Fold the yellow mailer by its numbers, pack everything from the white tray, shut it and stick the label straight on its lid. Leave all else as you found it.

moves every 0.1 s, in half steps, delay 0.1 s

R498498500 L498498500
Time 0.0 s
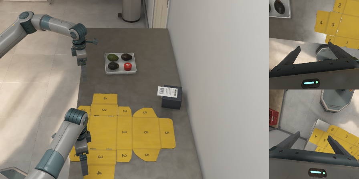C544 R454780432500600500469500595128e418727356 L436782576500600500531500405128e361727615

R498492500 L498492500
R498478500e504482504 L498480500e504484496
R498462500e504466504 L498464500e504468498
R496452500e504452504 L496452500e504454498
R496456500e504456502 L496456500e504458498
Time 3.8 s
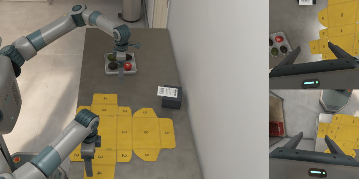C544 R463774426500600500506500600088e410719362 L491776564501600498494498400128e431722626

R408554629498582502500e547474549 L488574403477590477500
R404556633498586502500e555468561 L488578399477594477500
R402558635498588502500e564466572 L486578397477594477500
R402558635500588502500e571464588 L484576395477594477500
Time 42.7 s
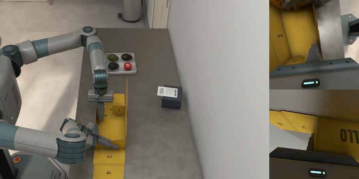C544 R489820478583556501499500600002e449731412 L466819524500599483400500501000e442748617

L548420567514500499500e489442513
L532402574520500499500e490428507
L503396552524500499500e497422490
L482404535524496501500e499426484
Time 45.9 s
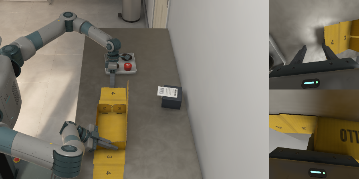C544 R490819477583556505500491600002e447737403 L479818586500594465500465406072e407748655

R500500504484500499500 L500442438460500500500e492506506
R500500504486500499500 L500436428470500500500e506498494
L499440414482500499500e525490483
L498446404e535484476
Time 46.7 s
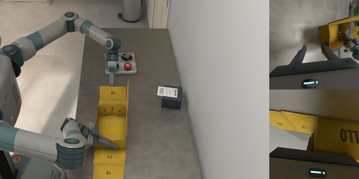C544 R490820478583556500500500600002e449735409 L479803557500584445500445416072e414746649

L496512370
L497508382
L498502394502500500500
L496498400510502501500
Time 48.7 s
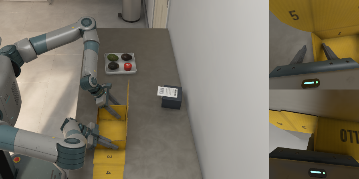C544 R490820478583556500500500600002e449735409 L493818536567574500499501400072e442734613

hold
hold
hold
hold
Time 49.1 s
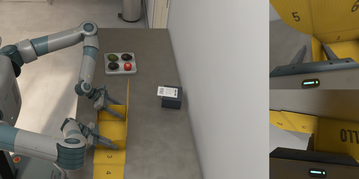C544 R490820478583556500500500600002e449735409 L495817535576565499500500400072e443738613

L498502498500500500460
L498506498500500500460
L500508498500500500460
L502508506502498500467
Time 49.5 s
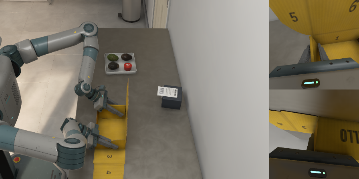C544 R490820479583556501499500600002e449735409 L495817534576564498499499400026e443739613

hold
L500512504
L498522498
L498534498e507518490
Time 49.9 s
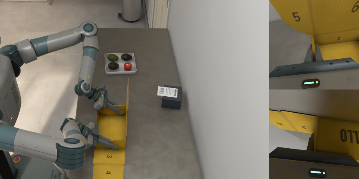C544 R490820478583556500500500600002e449735409 L495817536577564500500500400009e443739613

L498544498
L498552498
L498552498
L498546498
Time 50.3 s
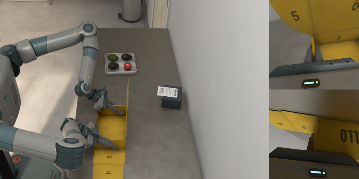C544 R490820478583556500500500600002e449735409 L495818536576565500500501400010e443739612

L500530498
L500514498
L500512498
hold
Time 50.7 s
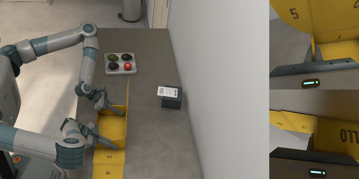C544 R490820478583556500500500600002e449735409 L495819536576565500500500400009e443739612

hold
hold
R500498498500500498540
R498498500500500500540
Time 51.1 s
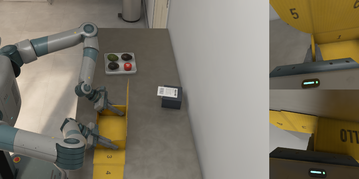C544 R490820478583556500500500600002e449735409 L495819535576565500500500400009e443740612

R498498500500500500540
R498500500500500500540
hold
hold
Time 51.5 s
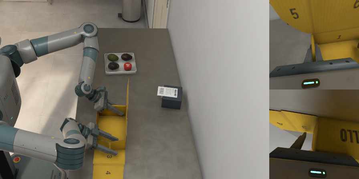C544 R490819478583556500500500600072e449735409 L495819535576565500500500400009e443740612

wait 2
R496486500499500512500e491488481
R488464499498502536500e477470451
R478436499499502556500e464460430
R470410500500502570500e460462426
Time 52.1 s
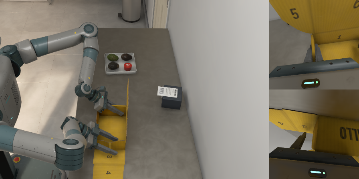C544 R489818478579561499501501600072e448733406 L495819535577564500500500400009e444740612

R464396498502500572500e464482430
R461404454508496567500e446502401
R458430397513494559500e420514367
R463470348515494551500
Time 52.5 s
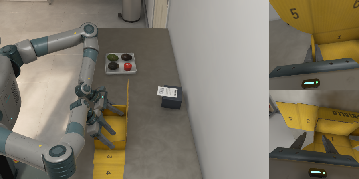C544 R484802474547588499501500600072e438730388 L495819535577564500500500400009e444740612

R470506324517496547500
R479536318517496545500 L498512500494500502500
R487552319515496545500 L498512502486502501500
R488558323515496545500e415548419 L498512504478502501500e482516537
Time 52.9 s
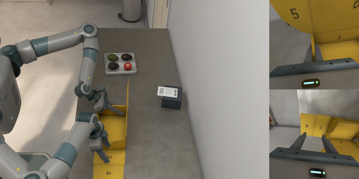C544 R480801451526596508500492600072e424734370 L495819535577564500500500400009e443740612

R489560337514496541500e431540440 L498510504476502503500e477520543
R490576391512498529500 L498510504482500503500e484516529
R493592453511498517500
R496576500510498507500
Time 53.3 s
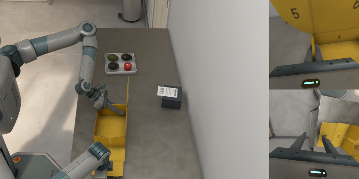C544 R478813423502598518501482598072e411744357 L495819536577563492500488401009e440743619

R499542520508500502500
R500502526518500499500 L498512500502500502500
R500476530532500500500 L498512500506500502500
R500458540544500499500 L496512498512500503500
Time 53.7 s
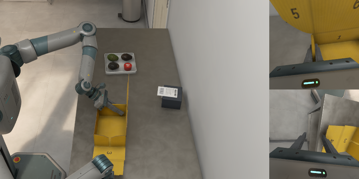C544 R477820425500597525501475597071e410747356 L495819536578563493500488401009e440742618

R499450552548500499500 L496512496516500503500
R500440566540500498500 L496512496516500503500
R500436576530500500500 L496512496514500503500
R499438586518500499500e525488517
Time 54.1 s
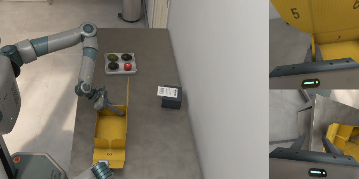C544 R478813433500588547500453588072e407749354 L495819535578563498500497400009e443741613

R498446596510500501500e540482528
R500456610506500500500e552482537
R499464624506500500500e558484543
R498484634508500500500
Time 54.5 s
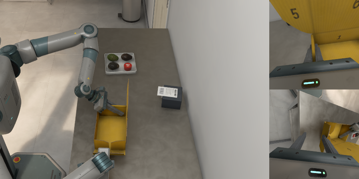C544 R478805446500585553500447585072e411747357 L495819535578563500500500400009e443741612

R498504638510500501500
R498512632
R499510620
R498502608498500498500e561490562
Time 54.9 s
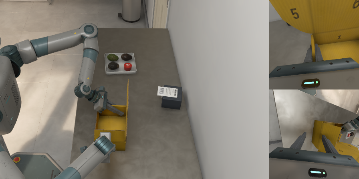C544 R478804467500583556501444583072e421747366 L495819535578563500500500400009e444741612

R498500602492500498500e566476574
R497508582464500500500 L496512500502500504500
R497522554436500500500
R498532526420500499500
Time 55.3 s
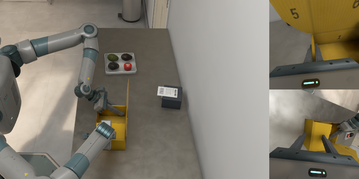C544 R478805484500587549501451587072e436740382 L495819535578563500500500400009e444741612

R500538506420500497500
R503546490436500498500
R502554474452500499500e537478588
R500552460470500500500
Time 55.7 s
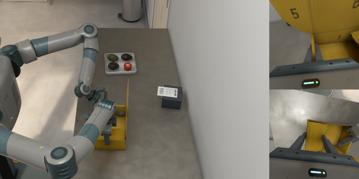C544 R478810486500599513501487599072e445731400 L495819535578563500500500400009e444741612

R503540452484500495500
R520526459494500470500
R540512472498500440500
R555502487499500418500
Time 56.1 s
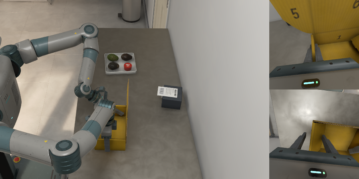C544 R480818479507600500501500600073e445730401 L495819535578563500500500400009e444741612

R560496500499500408500
R562492504501500406500
R564490506502498404500
R554490505503498418500
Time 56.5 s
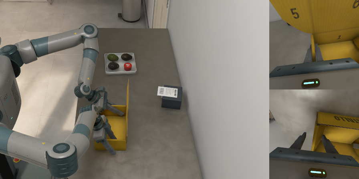C544 R488818477548588498501501600073e445730399 L495819535578563500501500400009e444741612

R534490506501498444500
hold
hold
hold
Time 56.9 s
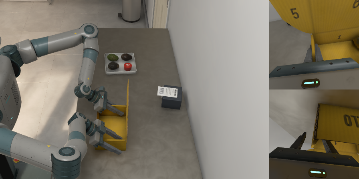C544 R494817478576565500500500600073e447738401 L495819535578563500501500400009e444741612

hold
R504504498500500500460
R508508498500500500460
R508508496500500500460
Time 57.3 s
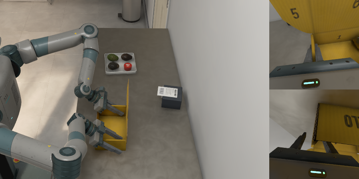C544 R495817478576564500500500600052e447739401 L495819535578563500500500400009e444741612

R506508494500500500462
hold
R502510492
R502522498
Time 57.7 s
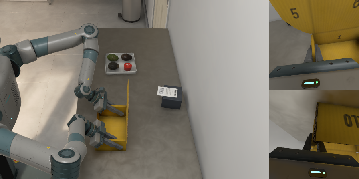C544 R495817478577564502499498600015e446739400 L495819535578563501501500400009e444741611

R502532502
R502542502 L498510500
R502552502
R502552502
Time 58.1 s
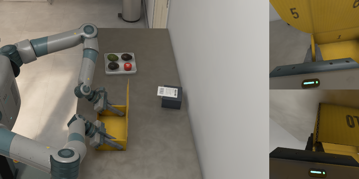C544 R495817477577564501499500600009e446739400 L495819535578563501501500400009e444741611

R502546502
R502526502
R506514502 L502510500
R528510502 L522510499e500494498
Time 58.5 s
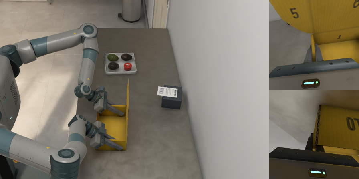C544 R495819478576565501499500600009e446740400 L495819535578563501501500400009e444741611

R554510503 L550510499500502504500e502492492
R588510503 L582510501e505492488
R610510504500500498500 L602508500500500504500e507498484
R618510503 L610508500e509504481
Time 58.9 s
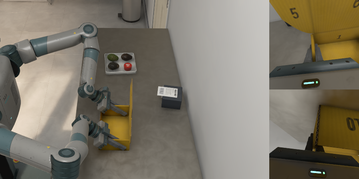C544 R503819478576565501499500600009e447740401 L503819536577563501501500400009e444739611

R612510503 L606508500e509504481
R580510503 L576508498e509506481
R546508501 Le507500484
hold
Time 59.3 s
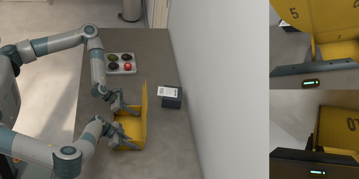C544 R519819478576565501499500600009e448739404 L519819536577563501501500400009e445739608

R508508500
hold
hold
R504508500500500500531 L498508498500500502531
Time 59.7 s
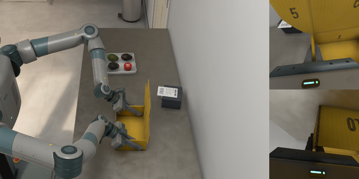C544 R520819478576565501499500600009e448739404 L520819536577564501501500400009e446739608

R502508500
hold
hold
hold
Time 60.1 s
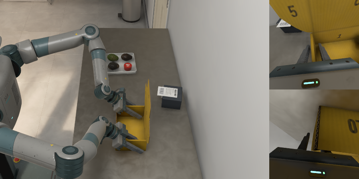C544 R521820478576565501499500600040e448740404 L520820535576565501501500400040e446739607

L498498500
R492484500500500506500 L492484500500502508500
R484456499499500522500 L484456499499500522500
R474424498500502540500e488424499 L476424501500500538500e486428505
